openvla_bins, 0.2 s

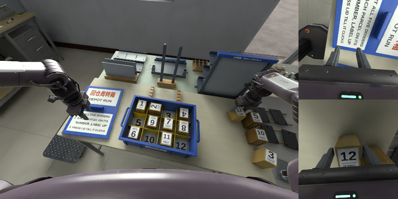R 567 68 763, 0 59 81, 100 0 0, 72. L -324 75 623, 0 59 81, 0 -81 59, 40. Base. Head 0 54. Camera 1513, 0 -58 -81

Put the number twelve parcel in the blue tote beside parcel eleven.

128 128 128 128 128 128 117 128 128 128 128 128 128 92 128 128 128 128 128
